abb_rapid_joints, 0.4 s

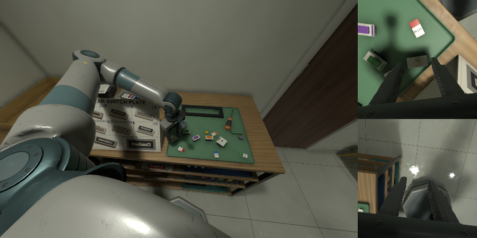R joints 109 89 -102 125 -86 95 -75, 405 -498 240, 0 1 -100, -94 -35 0, 44. L joints 87 49 -113 129 -108 72 -25, 443 231 60, 0 0 -100, -95 31 0, 58. Torso joints 763. Base. Head 27 50. Camera 123 34 663, 57 29 -77, 45 -89 0
T_ROB_R: MoveAbsJ [109.2,89.0,-101.9,124.5,-85.6,95.3,-74.6], vmax, fine, tool0;
T_ROB_R: g_MoveTo 44.5;
T_ROB_L: MoveAbsJ [87.4,49.1,-112.6,129.3,-107.7,72.4,-24.7], vmax, fine, tool0;
T_ROB_L: g_MoveTo 57.5;
Set_torso [762.5];
Set_base [0.0,0.0,0.0];
Set_head [27.0,49.9];

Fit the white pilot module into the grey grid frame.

T_ROB_L: MoveAbsJ [85.5,48.6,-113.1,128.2,-109.6,71.5,-24.5], vmax, fine, tool0;
Set_base [0.0,-0.1,0.0];
